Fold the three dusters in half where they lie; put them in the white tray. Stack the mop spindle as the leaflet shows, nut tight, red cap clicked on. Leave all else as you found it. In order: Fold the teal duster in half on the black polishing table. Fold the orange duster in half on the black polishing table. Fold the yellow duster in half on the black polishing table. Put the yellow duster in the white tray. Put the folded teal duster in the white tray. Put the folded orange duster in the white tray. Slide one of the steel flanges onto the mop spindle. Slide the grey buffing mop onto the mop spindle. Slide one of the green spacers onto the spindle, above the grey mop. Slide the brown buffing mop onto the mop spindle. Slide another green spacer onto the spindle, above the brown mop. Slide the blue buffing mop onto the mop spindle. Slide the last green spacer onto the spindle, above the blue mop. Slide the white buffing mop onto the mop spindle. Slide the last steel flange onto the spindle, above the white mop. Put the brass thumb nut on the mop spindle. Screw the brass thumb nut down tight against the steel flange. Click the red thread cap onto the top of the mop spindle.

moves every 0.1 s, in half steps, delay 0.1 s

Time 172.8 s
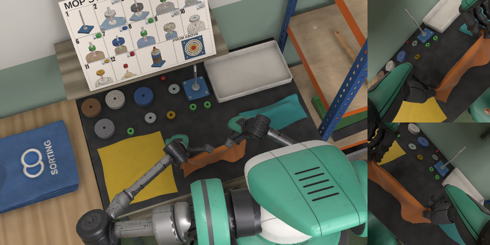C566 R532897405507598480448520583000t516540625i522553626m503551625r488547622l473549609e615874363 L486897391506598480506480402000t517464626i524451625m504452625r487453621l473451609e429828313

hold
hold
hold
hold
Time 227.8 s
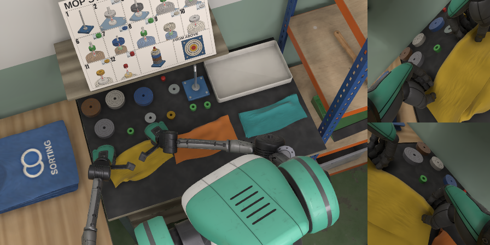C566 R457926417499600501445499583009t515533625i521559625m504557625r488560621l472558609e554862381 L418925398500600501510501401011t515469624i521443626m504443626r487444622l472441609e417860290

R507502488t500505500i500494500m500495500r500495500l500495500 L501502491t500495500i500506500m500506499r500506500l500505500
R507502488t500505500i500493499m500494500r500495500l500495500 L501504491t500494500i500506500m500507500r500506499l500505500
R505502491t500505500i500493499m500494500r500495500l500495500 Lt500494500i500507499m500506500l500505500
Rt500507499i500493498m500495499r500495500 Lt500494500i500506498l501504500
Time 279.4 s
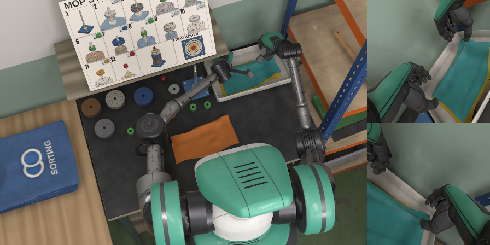C566 R564909502497599511465489593034t515522624i521570626m504572625r487572622l473574609e590882394 L525907483497599511483511402051t515486624i521420625m504420625r487420622l473418609e459854395

R487502488t500504500m500496500r500496500l500496500 L513494450496498499500
R485502488502496501500t500501500m500499500l500497500 L514494448496498499500
R483500487502496501500t500508498i500496498m500498499 L510494447496498499500
R483502487504496501500t500502500i500499500m500499500 L501496442496498499500
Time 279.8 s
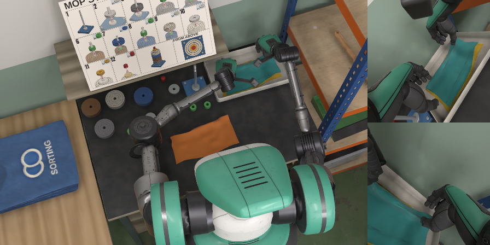C566 R561909499496599513462487592026t515526624i521566626m504568625r487567622l473569609e590885392 L528906472497600509484509402051t515486624i521420625m504419625r487420622l473418609e454855394

R483502487504496501500t500507498i500497499m500498499 L492498438496496499500
R481502487502494501500t501510497i500495499m500497499 L480498437496494499500
R479502486502494501500t500498501i500502501m500500501 L469496436496494499500
R479504486504496501500i500504501m500501501 L463498438496494499500
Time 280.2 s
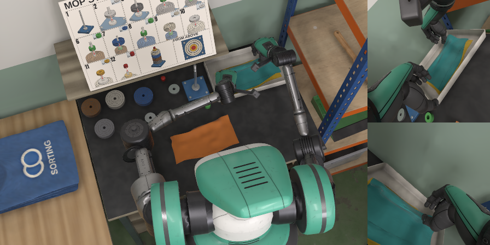C566 R557910497495599515459485590012t516535622i521561624m504565624r487567622l473569609e590887390 L525906458498600507488507401051t515486624i521420625m504419625r487420622l473418609e445856391

R477504486504496501500 L457500443496494499500
R477506484502494501500 L453500450498494501500e450494476
R477504484502494499500i500501500 L451498458498494501500
R477506484502494499500t500499500 L446500463498494499500
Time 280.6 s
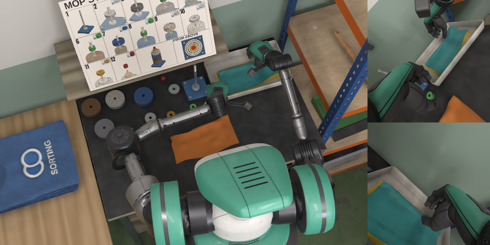C566 R552911494494598517456482588023t515528625i521566625m504566625r487567622l473569609e589890387 L516906447498600506492505400051t515486624i521420625m504419625r487420622l473418609e434856385

R477506486502494501500 L441504464496494499500
R476506488504494501500 L439502465498494499500
R478508488504494501500e504506493 L441502466498494499500
R482510489e512504495 L440502468498494501500
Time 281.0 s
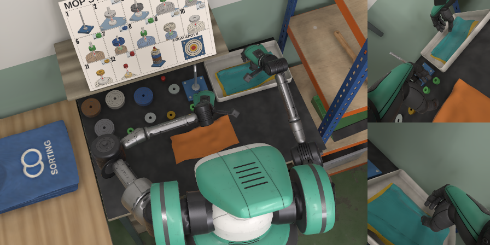C566 R547912491493598519452480586024t515527625i521566625m504566625r487567622l473569609e589892385 L504906439499600504497504400051t515486624i521420625m504419625r487420622l473418609e423856377

R486508490501496498500e513502497 L443502472498494501500
R488510491501496498500e507502496 L445504475500494500500e459488460
R489508493502496501500 L447504475500494500500
R491512494 L448504476498494499500
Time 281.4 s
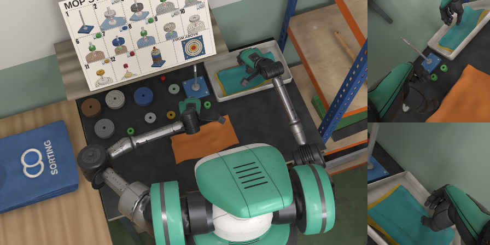C566 R544914489494598520450480584024t515527625i521566625m504566625r487567622l473569609e591892384 L492907433499600504501504400051t515486624i521420625m504419625r487420622l473418609e414854368

R493516494500498500500 L450506476498496499500
R495520497 L454504479499496502500
R497520497500498500500 L457504482499496502500
R497518497 L462504486498496499500
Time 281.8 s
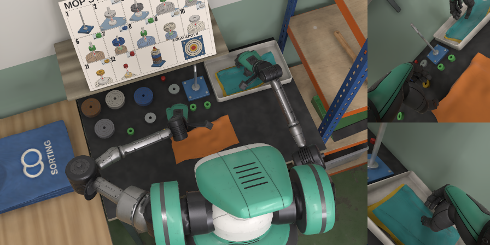C566 R542918488493598520448480583024t515527625i521566625m504566625r487567622l473569609e590894383 L481908428499600503505503400051t515486624i521420625m504419625r487420622l473418609e407852359

R499516498 L466504487
R499510498 L480502490500498500500
L493500496
hold
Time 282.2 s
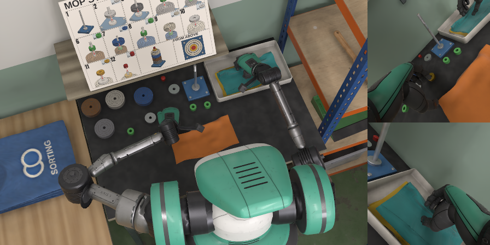C566 R542921487493598520448480583024t515527625i521566625m504566625r487567622l473569609e590894382 L476909425500600503507503400051t515486624i521420625m504419625r487420622l473418609e405851354

R502500501
hold
hold
hold
R500500500
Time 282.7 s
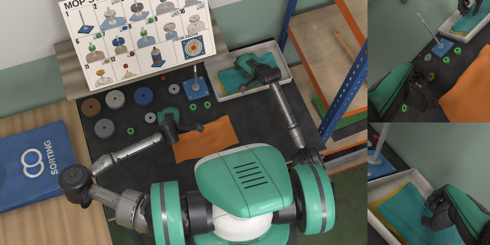C566 R542921488493598520448480583024t515527625i521566625m504566625r487567622l473569609e590894382 L476909426499600503507503400051t515486624i521420625m504419625r487420622l473418609e405851354

hold
R500502500
hold
R500502500
hold
R500502500
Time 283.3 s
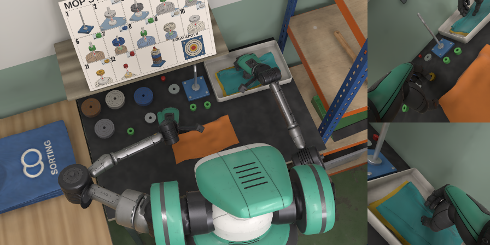C566 R542922488493598520448480583024t515527625i521566625m504566625r487567622l473569609e590894382 L476909426499600503507503400051t515486624i521420625m504419625r487420622l473418609e405851354

hold
R500502500
hold
hold
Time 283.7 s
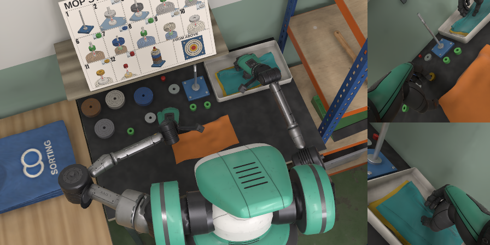C566 R542922488493598520448480583024t515527625i521566625m504566625r487567622l473569609e590894382 L476909426499600503507503400051t515486624i521420625m504419625r487420622l473418609e405851354

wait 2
R501500496
R502502492
R503502488
R506502487
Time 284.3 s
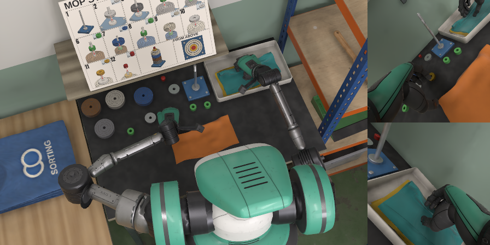C566 R542922486493598520448480583024t515527625i521566625m504566625r487567622l473569609e591895381 L476909426499600503507503400051t515486624i521420625m504419625r487420622l473418609e405851354

R506502487
R503502488
R503502490
R502500492
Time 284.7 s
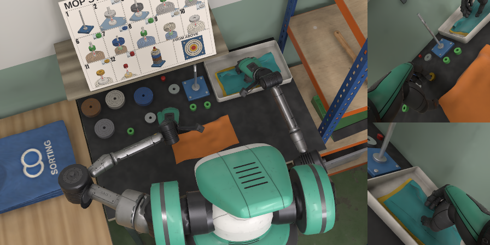C566 R543923484493598520448479583024t515527625i521566625m504566625r487567622l473569609e592896379 L476909426499600503507503400051t515486624i521420625m504419625r487420622l473418609e405851354

hold
hold
R500500500
hold
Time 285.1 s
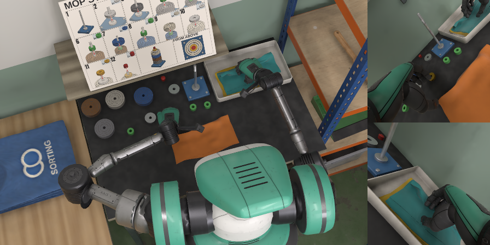C566 R543923484493598520448480583024t515527624i521566625m504566625r487567622l473569609e592897379 L476909426499600503507503400051t515486624i521420625m504419625r487420622l473418609e405851354

R500500500
hold
hold
R500500500
R500502500
hold
R500504500
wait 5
Ri500505500m500505500r500506500l501508500
Ri499509501m500506501r501509502l501507500
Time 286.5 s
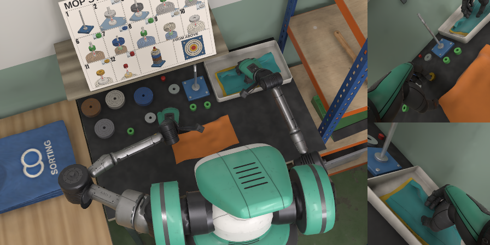C566 R543923484493598520448480583025t515527624i521568625m504567625r487569622l473571609e592897379 L476909425499600503507503400051t515486624i521420625m504419625r487420622l473418609e405851354

Ri499509501m500509502r501509501l501508500
Ri499509501m500509502r501509501l501508499
Ri500509501m500509502r500509501l502508499
Ri500509500m500509501r500509500l501508499
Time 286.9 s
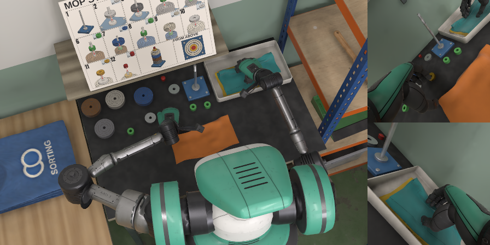C566 R543923484493598520448480583037t515527624i520580627m504579628r488581623l474582608e592897379 L476909425499600503507503400051t515486624i521420625m504419625r487420622l473418609e405851354

Ri500509500m500509501r500509500l500508498
Ri500509500m500509501r500509500l499507498
Ri500509499m500509500r500509499l499507498
Ri501509499m500509500r499509499
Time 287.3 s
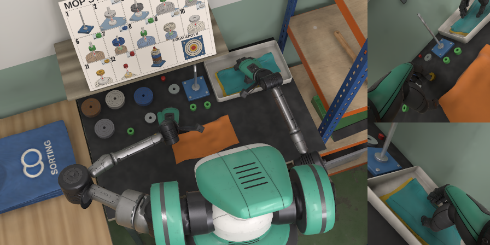C566 R543923484493598520448480583049t515527624i520592627m504590629r488593623l474592606e592897379 L476909425499600503507503400051t515486624i521420625m504419625r487420622l473418609e405851354

Ri501507499m500508499r499509499l500503499
Ri500505499m500507499r499509498l500503499
Ri500505499m500507499r500508498
Rm500507498r500506499
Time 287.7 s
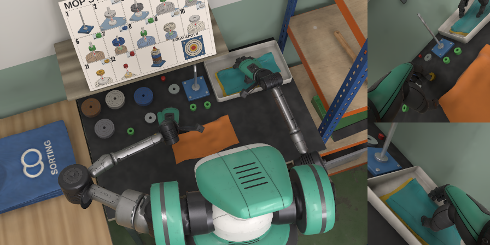C566 R543923484493598520448480583058t515527624i521600625m504601628r487605621l474596605e592897379 L476909425499600503507503400051t515486624i521420625m504419625r487420622l473418609e405851354

R501504496m500506498l500501500
R502504492i500503499m500506498r500503500
R505502491i500503499m500505498l500501500
R505502491l499502500
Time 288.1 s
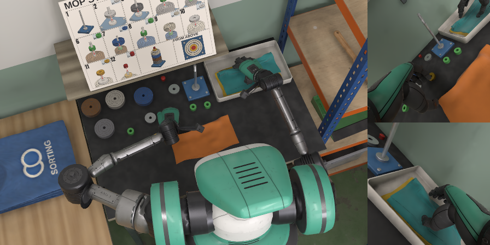C566 R544923482493598520448480583062t514529624i521605624m504608625r487610621l474597605e593897378 L476909426499600503507503400051t515486624i521420625m504419625r487420622l473418609e405851354

R499500504l499502499
Rl499503499
Rl499503498
Rl500502499
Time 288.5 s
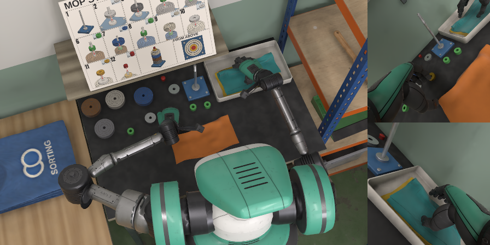C566 R544923483493598520448480583065t515528624i521605624m504610625r487610621l472601604e593897378 L476909425499600503507503400051t515486624i521420625m504419625r487420622l473418609e405851354

Rl500502499
R501500498l500500501
R502502494l500501500
R503502490l500502499
R505502491l499504498
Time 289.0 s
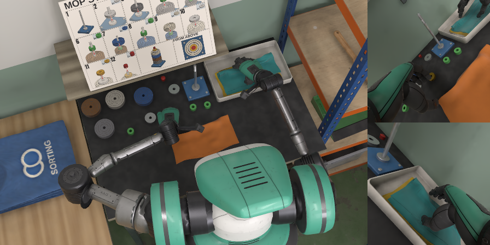C566 R544923482493598520448480583063t515529624i521605624m504610625r487610621l472603603e593897377 L476909426499600503507503400051t515486624i521420625m504419625r487420622l473418609e405851354

R505502491
R503502490
R502504492
hold
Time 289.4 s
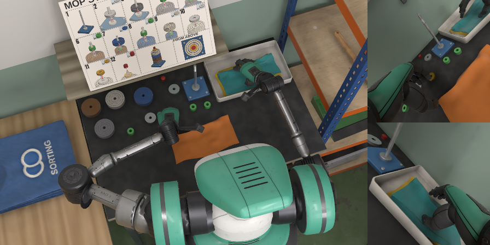C566 R545924480493598520448479583061t515531624i521605624m504610625r487610621l471606601e594898376 L476909426499600503507503400051t515486624i521420625m504419625r487420622l473418609e405851354

R501502498
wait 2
R498488501t500482501i500490502m500491501r500491501l501494503 L501500498500502500500
R497474503498500499500i500484501m500485501r500486501l501490505 L501500498500504500500
R499466504i500486500r500487500l501491505 L501502498500504500500
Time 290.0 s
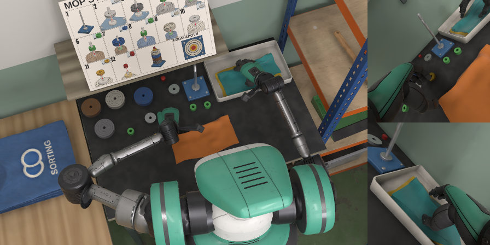C566 R544922480493598520448480583064t515522624i521599625m504604625r487604622l472602603e594898377 L476909425499600503506503400051t515486624i521420625m504419625r487420622l473418609e405851354

R499464502498500499500i500490500m500488500r500489500 L502504499500504500500
R499466498496500499500i500494500m500488500r500488500l500493503 L503504497500504500500
R496468493494500498500i500494500m500488500r500488500l500491503 L503504497500506500500
R494470482494502498500i500495500m500495500r500495500l500490502 L501504496500506500500
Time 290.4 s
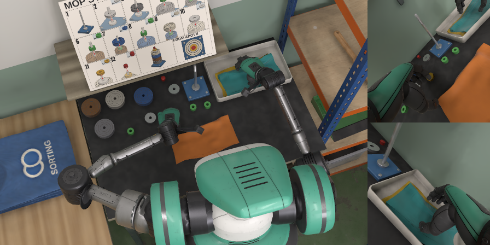C566 R544915480494598517448482583057t515513624i521585625m504587625r487587622l472592608e594896379 L476910425499600503503503400051t515486624i521420625m504419625r487420622l473418609e405852353

R491468473494504498500i500496500m500495500r500496500 L501506496500504500500
R488472466492504498500t501504500m500499500l500496500 L501506496500504500500
R486478461490502497500t501500500m500498500l500499500 L503506497500506500500
R484486460492502498500t500499500m500499500r500499500l500499500 L503508497500506500500
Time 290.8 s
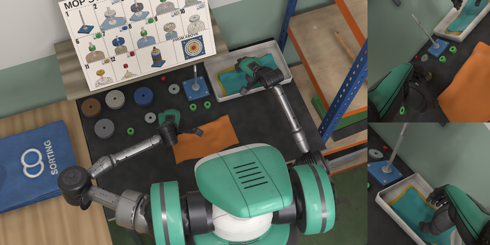C566 R542909474496599512450487585051t515515625i521580625m504582626r487582622l472583609e594896379 L476911424499600502499502400051t515486624i521420625m504419625r487420622l473418609e404852352

R480494459494504498500 L501510496501504498500
R476500456496504499500 L501510496501504498500
R474500456496502499500 L501508496500504500500
R471500453496502499500 L501510496500504500500
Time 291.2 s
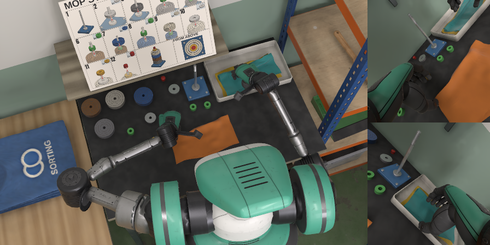C566 R538908465497600509452491587052t515514625i521580625m504581626r487581622l472583609e593899376 L477913424500600502495503400051t515486624i521420625m504419625r487420622l473418609e404852351

R467500452 L502510499
R465504451498504499500 L501510498500502500500
R465502453496504499500 L501510496
R466504456 L501512496
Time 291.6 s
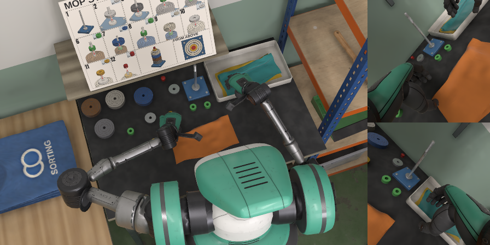C566 R531909454498600507454493588052t515514625i521580625m504581626r487581622l472583609e590902372 L477915423500600502493502400051t515486624i521420625m504419625r487420622l473418609e404853351

R468504458498502499500e498504491 L503512497
R469508461496502501500e509500498 L503514497
R470510463496502501500e503502497 L501514498
R470520465496502499500e492508490 L501514498
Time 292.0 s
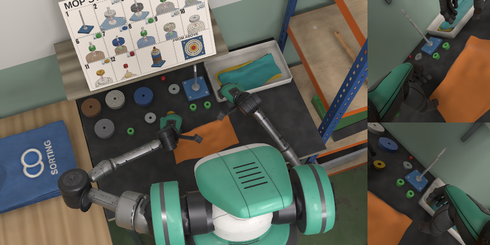C566 R524910446498600505455495589052t515514625i521580625m504581626r487581622l472583609e590902370 L478918422500600502493502400051t515486624i521420625m504419625r487420622l473418609e404854351

R469528467496502499500 L501512498
R476532475 L501514498
R482532483 L501514498
R489534489 L501512498
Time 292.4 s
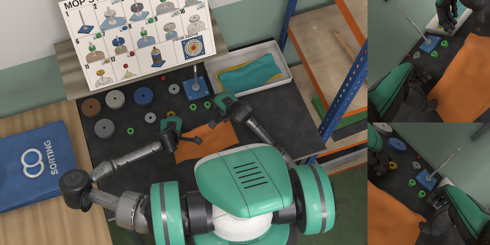C566 R518916439499600503456497590052t515514625i521580625m504581626r487581622l472583609e589904367 L477921422500600502493502400051t515486624i521420625m504419625r487420622l473418609e405855351

R493534494 L501512498
R494536498 L501512498
R496532499 L501510498
R498520499
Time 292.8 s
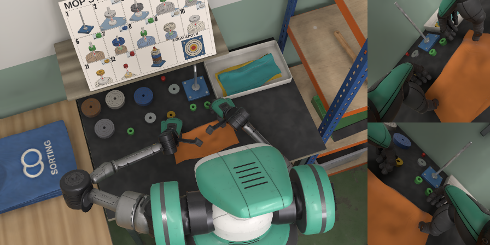C566 R516924438499600503456497590052t515514625i521580625m504581626r487581622l472583609e589906364 L478924422500600503493503400051t515486624i521420625m504419625r487420622l473418609e405856351

hold
L500500500
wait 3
R500500500 L500500500
R500502500 L500502500
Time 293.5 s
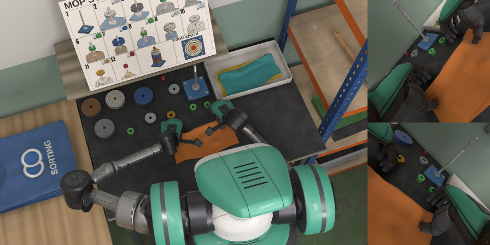C566 R516925438499600503456497590052t515514625i521580625m504581626r487581622l472583609e589906363 L478925422500600502493502400051t515486624i521420625m504419625r487420622l473418609e405856351

R500504500
L500502500
L500502500
R500504500 L500502500
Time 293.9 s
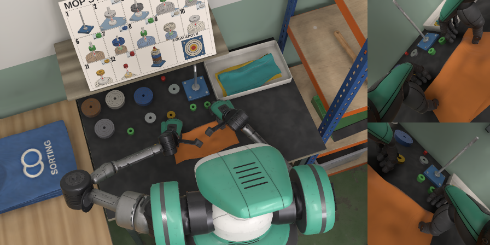C566 R516926438499600503456497590052t515513624i521580625m504581626r487581622l472583609e589906363 L478925422500600502493502400051t515486624i521420625m504419625r487420622l473418609e405857351

L500502500
R502502499 L500502500
L500504500
R500502500 Lt501501500
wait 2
R500502500498500499500t500501500i500498500m500498500r500498500l500499500 Lt501499500i500502500m500502500r500502500l500502500
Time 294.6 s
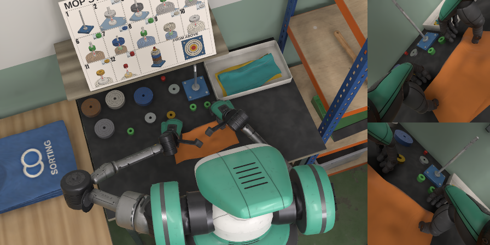C566 R516926438499600503456497590052t515514624i521580625m504581626r487581622l472583609e589906363 L478926422500600502493502400051t515486624i521420625m504419625r487420622l473418609e405857351

R502504499496502499500t500505500i500495500m500495500r500495500l500496500 L501504498498502499500t500495500i500505500m500505500r500505500l500505500
Ri500495500m500494500r500495500l500496500 Li500505500m500505500r500505500l500505500
R501502498498500499500t500504500i500495500m500494500r500495500l500496500 L499504498498500501500i500505500m500505500r500505500l500505500
R501502498t500504500i500495500m500494500r500495500l500496500 L499504498t501495500i500505500m500505500r500505500l500505500
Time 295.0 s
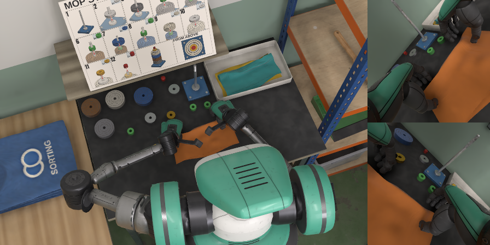C566 R517926438499600500457500590043t515517624i521575625m504575626r487576622l472578609e589906364 L478926421500600501492501400043t514483624i521425625m504425625r487425622l473423609e405857351

R501502498t500504500i500495500m500494500r500495500l500496500 L499504498i500505500m500505500r500505500l500505500
R503502497t500505500i500495500m500494500r500495500l500496500 L499504496t501496500i500505500m500505500r500505500l500505500
R503502495t500505500i500495500m500494500r500495500l500495500 L500504494t500495500i500505500m500505500r500505500l500505500
R503502495t500505500i500495500m500494500r500495500l500495500 L500504494t500495500i500505500m500505500r500505500l500505500
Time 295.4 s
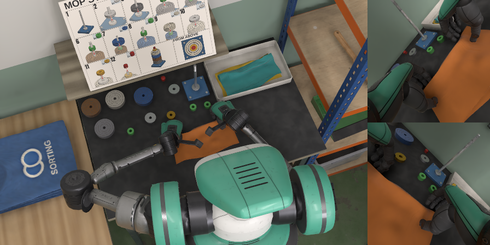C566 R517926437499600500457500590032t515520625i521568625m504567626r487569622l472573609e589906363 L478926420500600500492500400033t515480624i521432625m504431625r487432622l472430609e405857351

R503502497t500505500i500495500m500494500r500495500l500495500 L500504494t500495500i500505500m500505500r500505500l500505500
R503502497t500505500i500495500m500494500r500495500l500495500 L498504493t501495500i500505500m500505500r500505500l500505500
R503504495t500506500i500495500m500494500r500495500l500495500 L498504493t501495500i500506500m500505500r500505500l500505500
R504504493t500506500i500495500m500494500r500495500l501494500 L500504494t500495500i500506500m500505500r500505500l500505500
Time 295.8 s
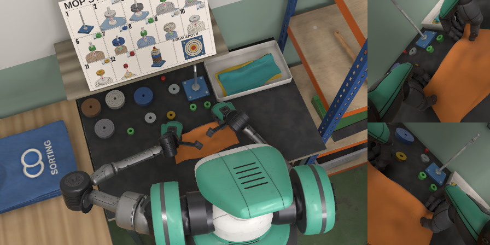C566 R518926436499600500457500590020t515525625i521562625m504559626r487563622l472566609e590906362 L477926419500600501493501400022t515475624i521438626m504438625r487438622l472436609e405856350

R504504493t500506500i500495500m500494500r500494500l501494500 L500504492t500495500i500507500m500505500r500505500l500505500
R504504493t500507500i500494500m500493500r500494500l500494500 L499504489t500494500i500508499m500505500r500505500l500505500
R505504491t500507500i500494500m500493499r500494500l500494500 L499504487t500494500i500505499m500506500r500506500l500505500
R505504491t500507499i500493499m500493499r500494500l500494500 L499504487t500494500m500506500r500506500l500505500
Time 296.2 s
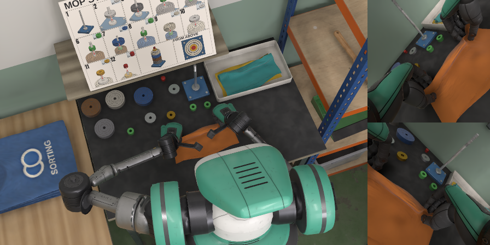C566 R518926434499600500457500590007t515532625i521556626m504552626r487555622l472558610e591906361 L477925418500600501493501400014t515470625i522440627m504442626r487445622l472443609e404856349

R504504491t500507499i500493499m500495499r500494500l500494500 L499506487t500493500m500507499r500506500l500505500
Rt500507499i500493499r500494500l500494500 L499506489t500494500m500502499r500506500l501505500
Rr500495499l500494500 Lt500493500l501505500
Rt500504499i499496499m501497499 Lt500493500
